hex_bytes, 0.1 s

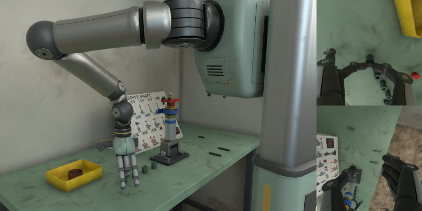R 301 144 1263, 0 100 0, 90 0 -43, 63, tips 0 -41 144, 23 40 146, 0 40 146, -23 39 147. L -122 392 852, 1 100 0, -35 1 94, 9, tips 0 15 129, 23 -85 143, 0 -11 131, -23 -87 141. Base. Camera 423, 0 16 99, 100 0 0

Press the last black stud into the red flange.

8008008008008008007E98008008008008008008008008008008008007FC8027B6800800800FFF800800800800800800800800800800800800800800800
